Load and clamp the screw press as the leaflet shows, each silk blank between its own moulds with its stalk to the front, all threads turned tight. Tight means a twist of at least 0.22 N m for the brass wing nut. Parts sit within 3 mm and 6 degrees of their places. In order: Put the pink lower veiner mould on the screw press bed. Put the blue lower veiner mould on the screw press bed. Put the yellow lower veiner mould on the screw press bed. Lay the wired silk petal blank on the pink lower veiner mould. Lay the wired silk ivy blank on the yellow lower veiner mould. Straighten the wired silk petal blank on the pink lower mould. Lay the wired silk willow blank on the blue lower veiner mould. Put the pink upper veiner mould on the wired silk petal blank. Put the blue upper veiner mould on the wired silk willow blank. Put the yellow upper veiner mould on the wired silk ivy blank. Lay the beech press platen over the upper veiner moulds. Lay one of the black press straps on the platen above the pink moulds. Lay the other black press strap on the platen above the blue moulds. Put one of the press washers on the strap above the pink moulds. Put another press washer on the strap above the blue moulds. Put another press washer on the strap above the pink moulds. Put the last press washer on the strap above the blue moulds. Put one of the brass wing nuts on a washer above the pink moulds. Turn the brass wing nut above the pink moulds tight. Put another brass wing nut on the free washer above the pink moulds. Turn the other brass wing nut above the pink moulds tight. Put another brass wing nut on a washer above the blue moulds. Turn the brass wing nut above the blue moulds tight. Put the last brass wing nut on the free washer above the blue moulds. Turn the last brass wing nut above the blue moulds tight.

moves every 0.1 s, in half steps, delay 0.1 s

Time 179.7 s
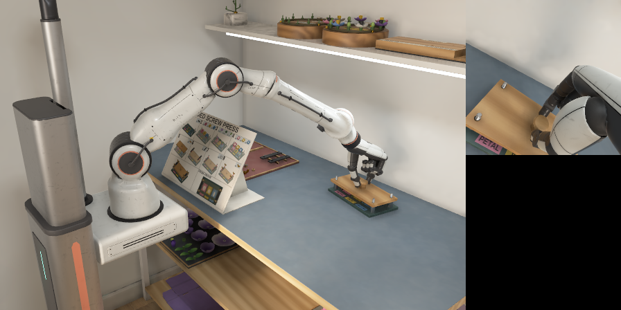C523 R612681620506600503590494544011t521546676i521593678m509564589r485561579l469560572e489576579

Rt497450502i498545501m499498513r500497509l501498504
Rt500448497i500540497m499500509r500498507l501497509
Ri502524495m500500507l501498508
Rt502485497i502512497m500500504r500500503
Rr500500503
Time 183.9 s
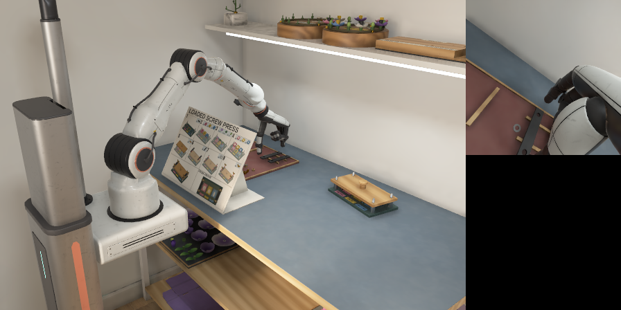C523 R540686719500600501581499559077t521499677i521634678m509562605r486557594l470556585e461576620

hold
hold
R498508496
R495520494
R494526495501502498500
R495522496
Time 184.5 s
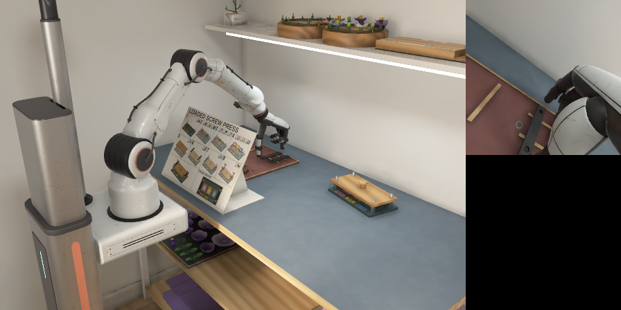C523 R539690719501600501581499559077t521499677i521633678m509562605r486557594l470556585e461577621

R493512492
R490504487
R487496488
R484498488
R490506490
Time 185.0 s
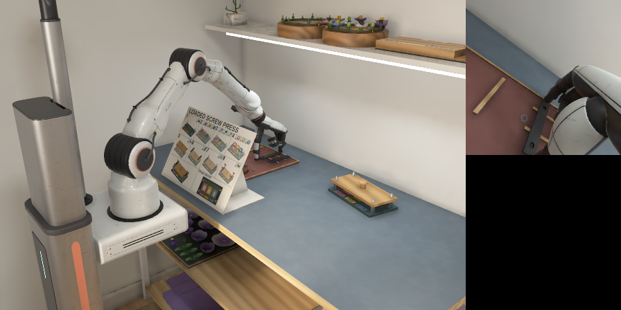C523 R536692717501600502581498559077t521499677i521634678m509562605r486557594l470556585e460575620

R495512494
hold
hold
hold
Rt500505500i500496500
hold
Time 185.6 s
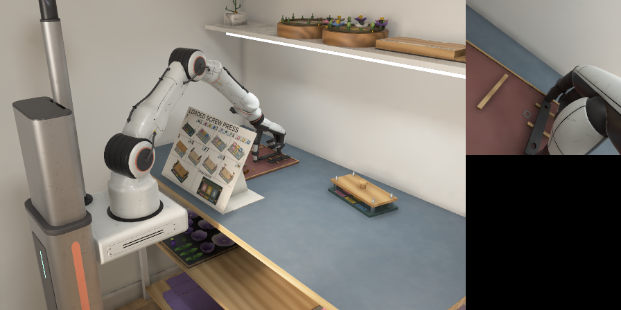C523 R536694716501600501581498559077t521500677i521633678m509562605r486557594l470556585e460575620

Ri500496500
Rt500505500i500502500
Ri500497500r500500499
Rt500508501i500492501m500500496r500500496l501500497
Rt500511501i500486501l501501496
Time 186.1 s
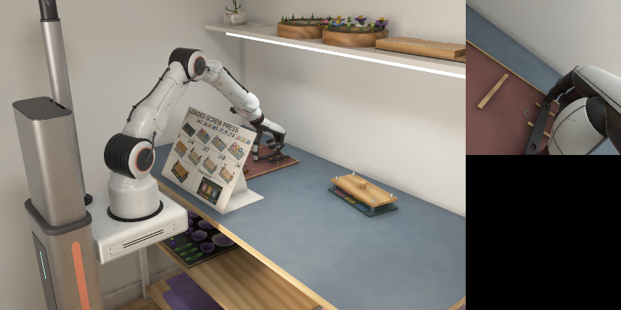C523 R536694716501600501581499559073t521502676i521630678m509562605r486557593l470556584e460575620

Ri500488501m500500495r500500496
R500490497t501513501m500500495r500500496l501501496
R501474496t500513501r500500496
R505448494m500500496r500501496l501501497
R508424489500502500500i501489501m500500496r500501496l500501497
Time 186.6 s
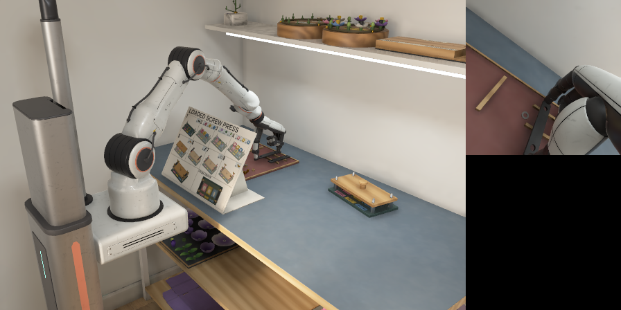C523 R536689716501600501581498558071t521503677i521629678m509562597r486557586l470557578e459573618

R519416474500504500500
R537424455500504500500m500500496r499501496l500501497
R553446437499504502500m501500496l500501497
R564474425499504502500
R570492420500504500500m500501497r500502498l500501498
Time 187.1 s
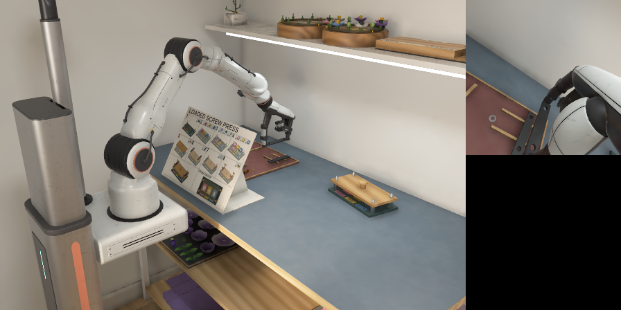C523 R546673705501600501583498556071t521503677i521630678m509562591r486558581l469559574e459566611

R570498420500506500500
R570496420500506500500
R569496419500506500500m500501500r499502499
R569498419500506500500
R570498418498506499500
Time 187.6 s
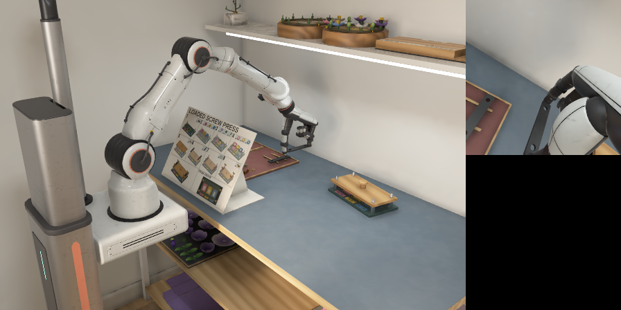C523 R567672681501600501586498551072t521503677i521630678m509564589r485561580l469560572e467565601

R572498419498506499500
R570498420500506500500
R568498421501506498500
R568498421500506497500
R570498420498506499500
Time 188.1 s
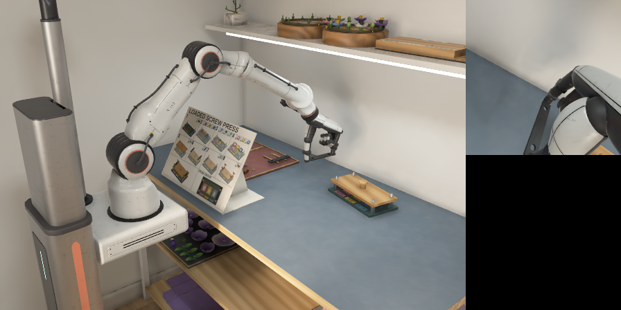C523 R586672659501600501589498546072t521503677i521630678m509564589r485561580l469560572e475567593

R568502421498506499500
R559508432
R545518447501502498500
R531526463
R513528482500502497500
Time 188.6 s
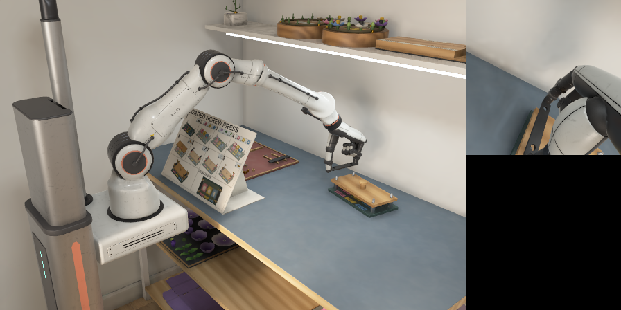C523 R601676643501600501590499544072t521503677i521630678m509564589r485561580l469560572e483572589

R500520497
R496510502
R497500500
R498496499500500500500
hold
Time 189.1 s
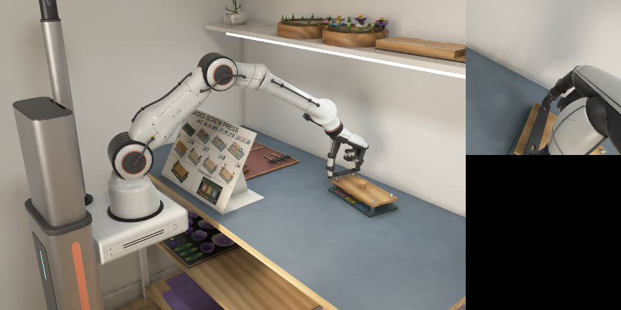C523 R602680642502600501590498543072t521503677i521630678m509564589r485561580l469560572e485574588

hold
hold
hold
R497498500
R496498502
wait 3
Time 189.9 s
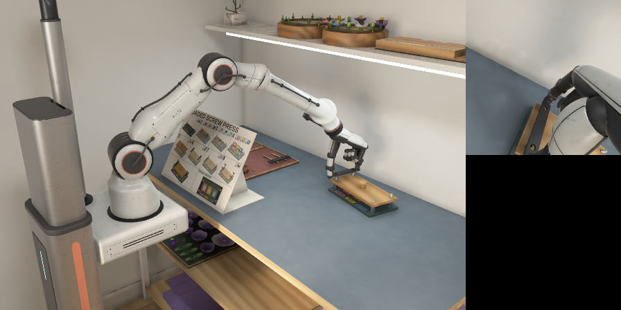C523 R601680642502600501590498543072t521503677i521630678m509564589r485561580l469560572e485574589

R503500500502502501500
R506502502
R504504501
R500506500t501511500
R498508499500500500500
R497508500
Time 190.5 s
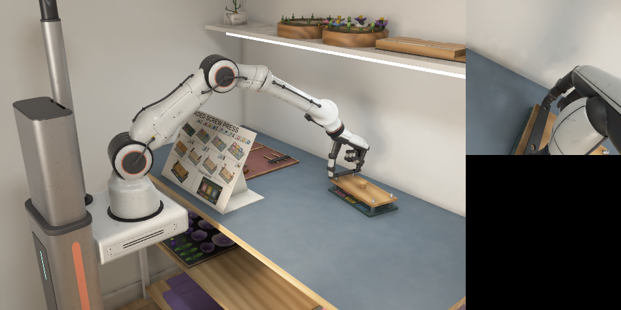C523 R603681643501600501591498542072t521503677i521630678m509564589r485561580l469560572e486576589

R497510500
R498510499
R498506499
hold
R498498499
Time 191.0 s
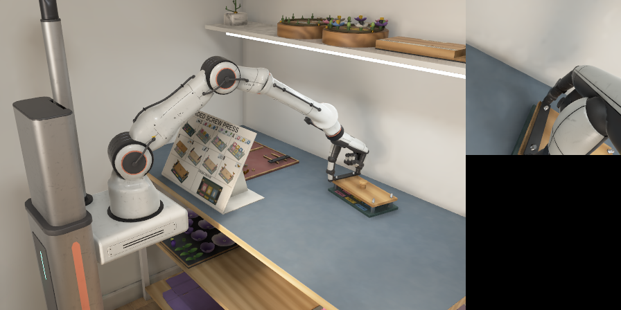C523 R602684643501600501591499542072t521503676i521629678m509564589r485561580l469560572e487577589

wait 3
Rt500506500i500494500
R498500499t500501500i500499500
Rt500499500i500501500
R497498500t500498500i500502500
R497482500t500498500i500502500
R496466502
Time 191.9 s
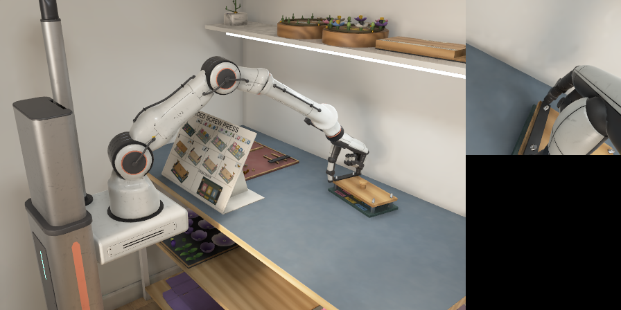C523 R603685643501600501591499542075t521501676i521631678m509564589r485561580l469560572e487577589

R485452516500498500500t500498500m500499502r500499502l500499502
R469448534m500499508r500500505l500500504
R452462554500496500500m500497511r500497508l500498505
R438480569500494500500i500501500m500498510r500499504l501497508
R432494576499494502500m500500508r501496506l501498505
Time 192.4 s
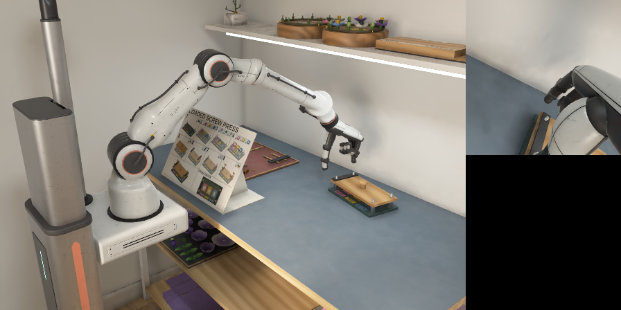C523 R597674650501600502590498544077t521499676i521633678m509562597r485560584l468559576e481571591

R433496575499494502500r500498507
R434498573500494500500m500501503l501500502
R433498575500492500500r500500503l501500502
R434498573500492500500m500500501r500501501
R434498573500492500500l500499502
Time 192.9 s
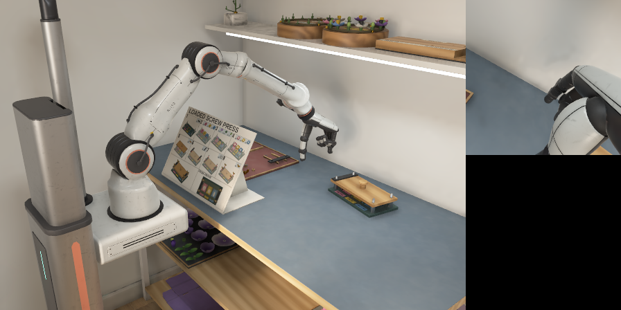C523 R577673674501600501587498550078t521499676i521633678m509562605r486557593l469557583e471567599

R433498575502494501500l500499501
R436498575502494501500
R435498576500492500500l501500501
R434500573500494500500
R437512570502494501500
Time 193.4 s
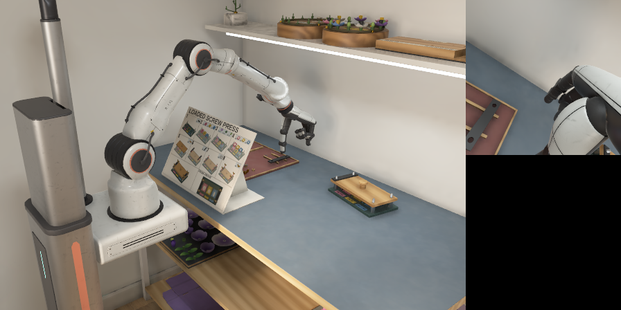C523 R559674695502600501583498556078t521499676i521633678m509562605r486557594l470556584e464567607

R444526561502494501500
R460540543
R476546525502498501500
R490540510502498501500
R497526500
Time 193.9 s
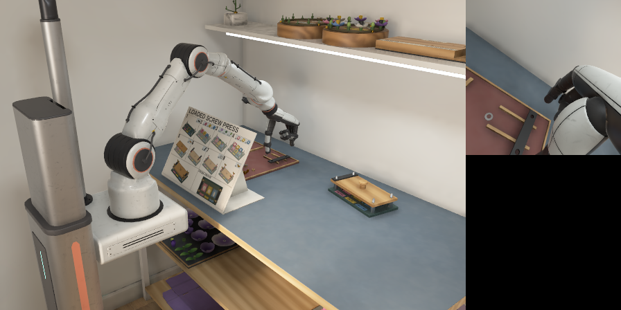C523 R548683708501600501581499558078t521499676i521633678m509562605r486557594l470556585e464572614

R500514497
hold
R500498497
hold
hold
hold
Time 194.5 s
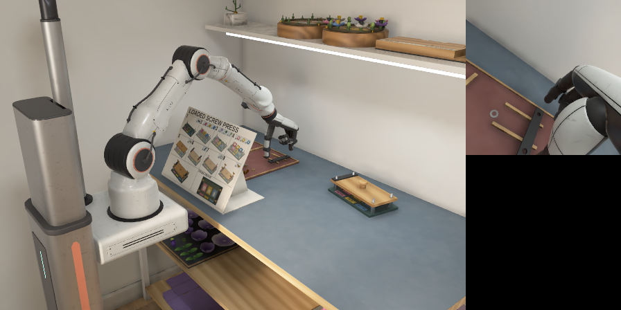C523 R547686708501600501581499559078t521499676i521633678m509562605r486557594l470556585e464573615

hold
R500498497
R501498496
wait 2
R500498497
hold
R500500497
R498510496
R495520496
R495526496
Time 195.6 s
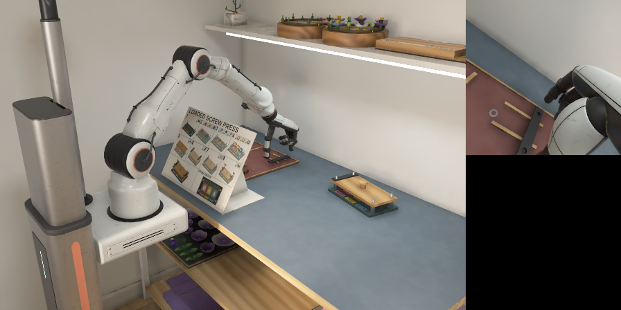C523 R547688708501600501581499559078t521499676i521633678m509562605r486557594l470556585e464573615

R497524498
R493514492498502499500
R488502489
R484496488
R484498488
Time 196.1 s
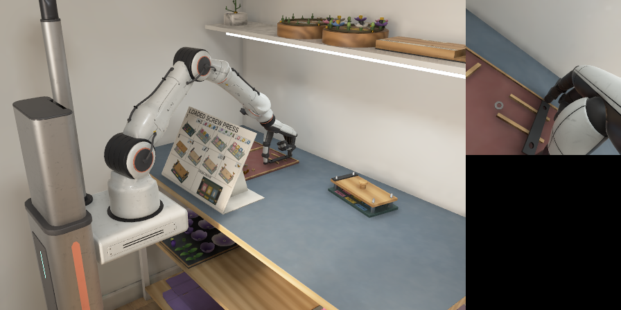C523 R545692706501600501581499558078t521499676i521634678m509562605r486557594l470556585e464573615

R489506492
R496510495
R498508496
hold
hold
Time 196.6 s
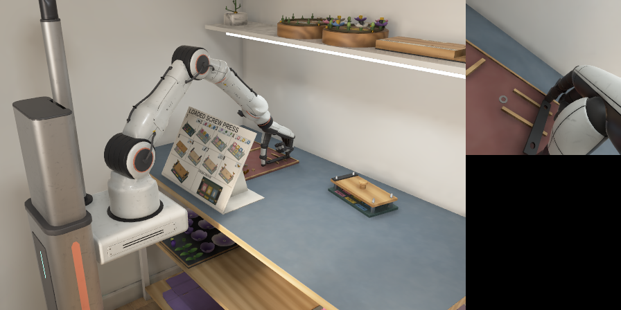C523 R544694705501600501581499558078t521499676i521634678m509562605r486557594l470556585e464573615

hold
Rt500500501
Rt500507500i500495500
Rt500506500
Rt500504500i500501500
Rt500502500i500499500
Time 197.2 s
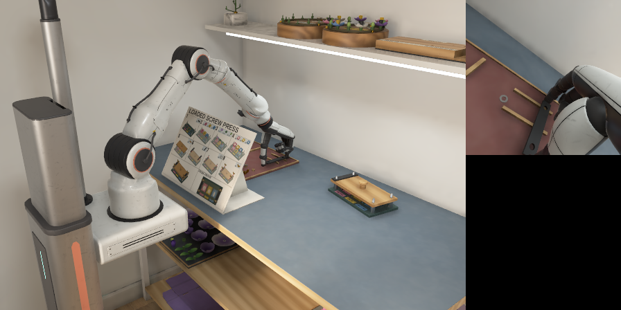C523 R543694705501600500581499558074t521501676i521631678m509562605r486557594l470556585e464573615

Rt500506501i500495501m500500499r500500499l500500499
Rt500510501i500489501m500499495r500500496l500500496
Rt501513501i501487501l501500496
Rm500500495r500500496l501501496
R501492498m500500495r500500496l501501496
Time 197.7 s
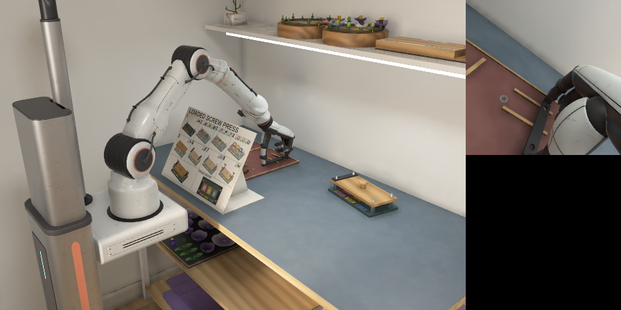C523 R543694705501600500581499558072t521502677i521629678m509561601r486557590l470556581e464573615

R501476498t500513501r500500496
R502450497m500500496r500501496l501501497
R506424489m500500496r500501496l500501497
R517416475500502500500
R532422454m500500496r500501496l500501497
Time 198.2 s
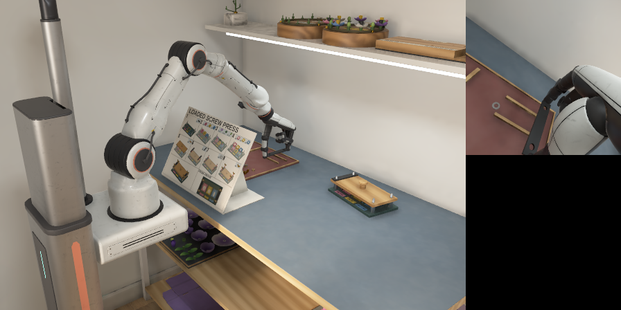C523 R545682703502600501582498558071t521503677i522629678m509562594r486558584l470558576e461569612

R547444435502504501500
R558468421m500501497r499501497l500501497
R562490414499504502500
R564496415m500502498r499502498
R564498413500504500500
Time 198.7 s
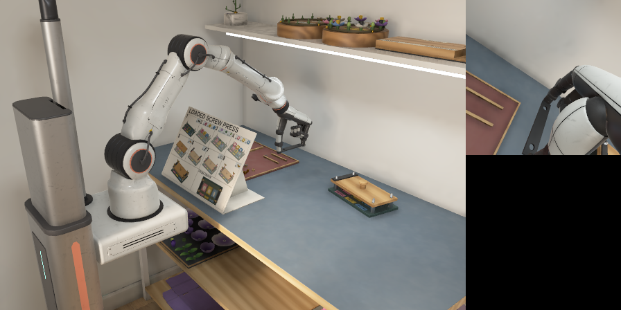C523 R559672684501600501583499555072t521503677i522629678m509562590r486559580l469559572e463562602

R562498414500504500500
R562498414498504499500
R562498414498504499500
R562498414500506500500
R561496416500506500500
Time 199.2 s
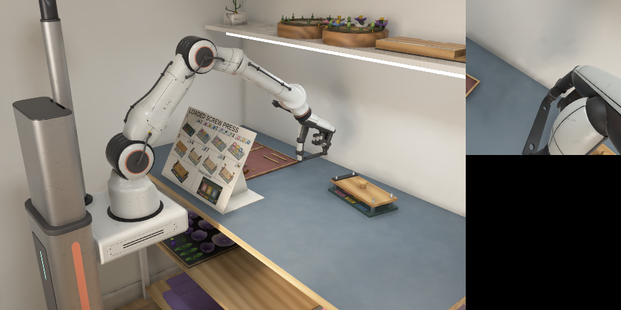C523 R578672658501600501586499551072t521503677i522629678m509564589r485560579l469559572e471563591

R564496413
R561498413498504499500
R562498414498506499500
R561496416
R561498416501504498500
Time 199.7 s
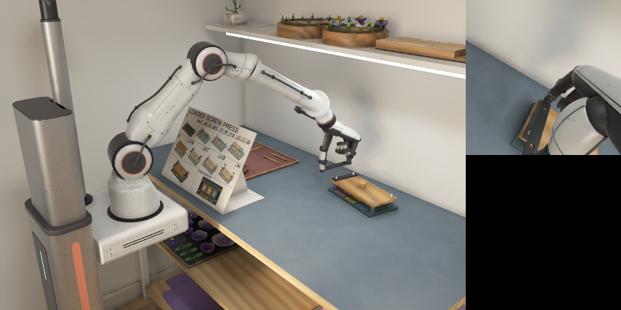C523 R594672637501600500588499548072t521503677i522629678m509564589r485560579l469559572e478566585

R562498414501504498500t502512501r500501500
R561498416498504499500
R562496414498504499500
R560498417500504497500
R559500419500504497500
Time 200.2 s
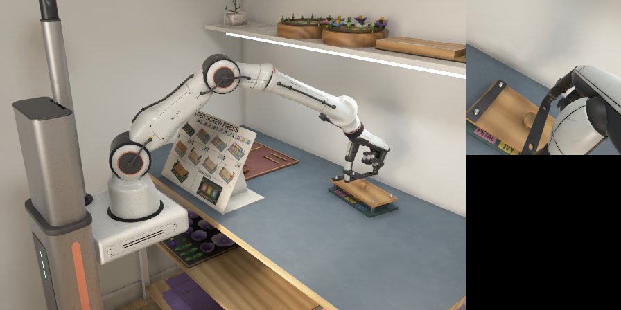C523 R614672611501600500589499545072t523503677i522629678m509564589r486561580l469559572e489575575

R554506425
R543518440501502498500
R529526459t499512500
R512526481500502497500
R500518497
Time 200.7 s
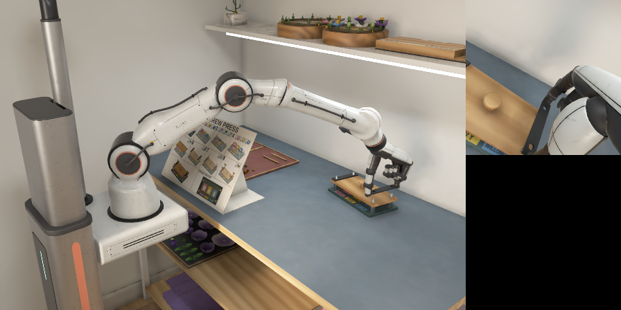C523 R624678597501600501590499544072t522503677i522629678m509564589r486561580l469559572e497585570

R496510502
hold
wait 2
R497498500
R496498502
R495498504
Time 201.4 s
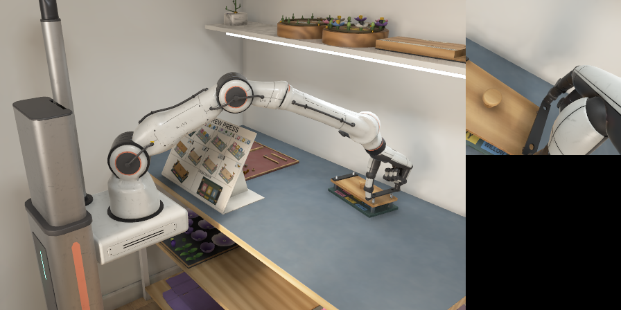C523 R624679597502600500590498543072t522503677i522629678m509564589r486561580l469559572e497585570

hold
hold
hold
R497502498500500503500
R498504496501500506500
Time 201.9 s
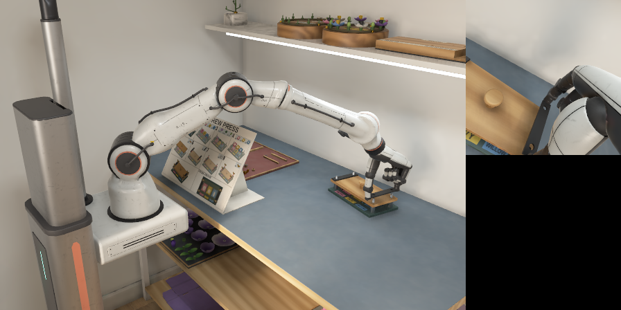C523 R624680598502600500590498543072t522503677i522629678m509564589r486561580l469559572e497585570

R500506497
R500504497
R498508499
R497508500
R497508500
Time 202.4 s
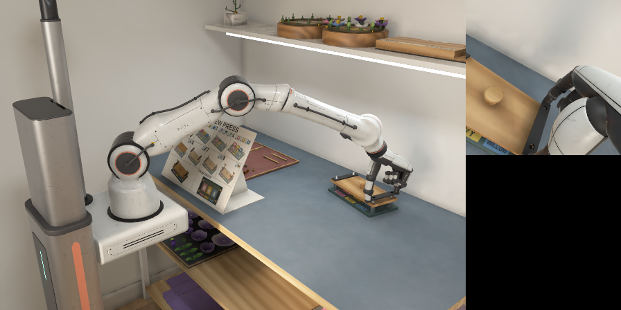C523 R624682597499600501590500543072t521503677i522629678m509564589r486561580l469559572e498588570

R497508500
R497506500
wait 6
R498496499
hold
Rt502512501i500489501
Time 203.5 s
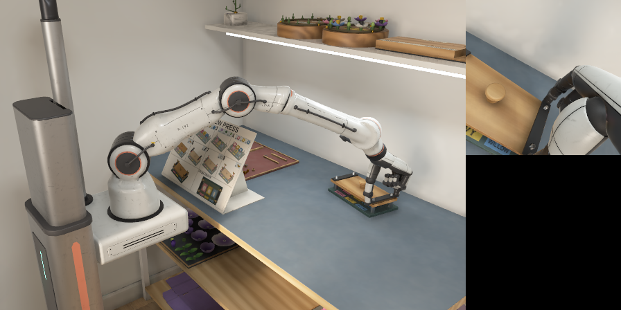C523 R624684597499600501590500543072t521503677i522629678m509564589r486561580l469559572e499588570

hold
R497498500t501506500i500494500
Rt499500500i500499500
R496500502t499499500i500501500
R496500502498498499500t499498500i500502500
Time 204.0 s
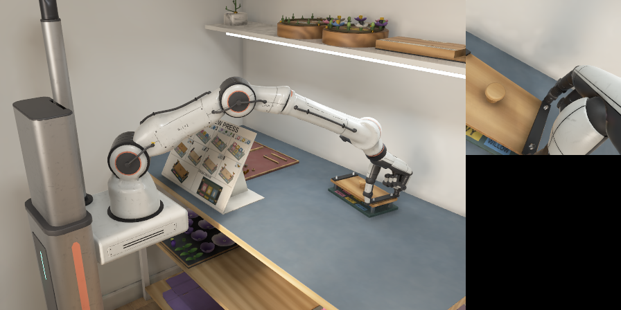C523 R624685597499600501590500543074t522502677i521631678m509564589r486561580l469559572e499589570

R497496500t500498500
R497488500500500500500i501501500
R497480500t500499500
R498470499t500499500i500501500m500499503r500499502l500499502
R498472499m500499508r500499505l501498505
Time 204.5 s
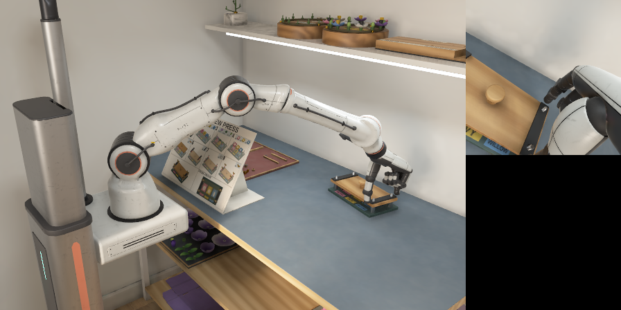C523 R624682597500600500590500544077t522500677i522632678m509564589r486561580l469559572e498588570

R497484500m500499508r500498505l500498504
Rm500500509r500498509l501498507
Rm500500508
Rm500499507r500499507l501500505
Rr500500503l501500502
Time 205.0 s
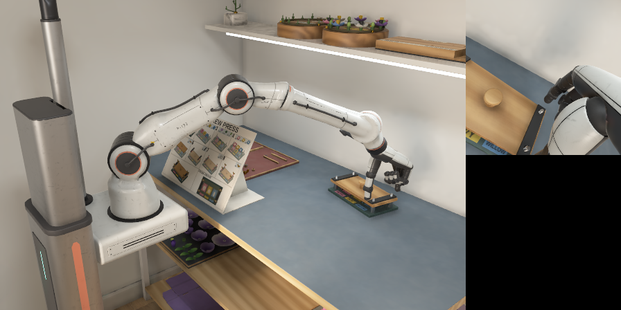C523 R624679597500600500590500544077t522499677i522633678m509562603r486558591l469556581e498587570

Ri500501500m500500502r500500503l500500502
R493492502t500506500i500495500l501499503
R486482509500498500500t500512500i500489500
R469478527500492500500t500512500i500488500
R445486549500486500500t500512500i500489500
